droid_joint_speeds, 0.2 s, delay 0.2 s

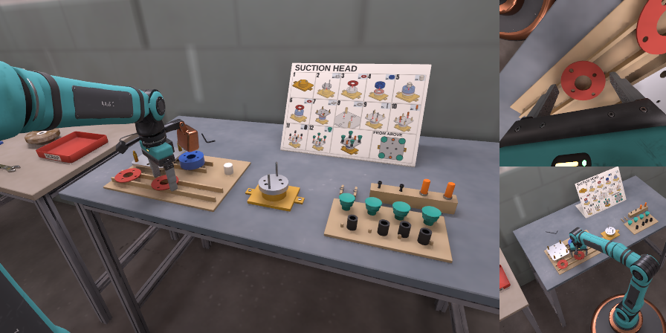R joints -26 -9 120 0 69 39, 494 211 856, 0 0 -100, 23 97 0, 96. Camera 60 -453 1315, 68 53 -51, 58 -81 -8

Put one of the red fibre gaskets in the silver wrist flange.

[0.00, -0.01, -0.05, 0.00, 0.06, 0.00, 0.38]
